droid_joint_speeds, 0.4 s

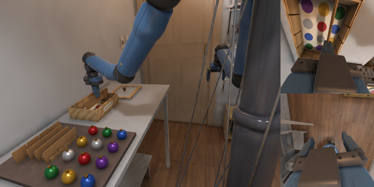R joints 33 -4 117 0 -93 0, 412 -432 81, 29 -19 -94, -54 -84 0, 94. L joints 15 35 68 0 -103 -62, 620 356 106, 1 0 -100, -74 -68 0, 2. Torso joints 781. Base. Camera -371 536 477, 84 -40 -37, -46 -88 -9

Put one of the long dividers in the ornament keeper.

[0.00, 0.00, 0.00, 0.00, 0.00, 0.00, 0.00, 0.00, 0.00, -0.05, 0.00, 0.05, 0.00, 1.00, 0.000, 0.000, 0.000, 0.000]
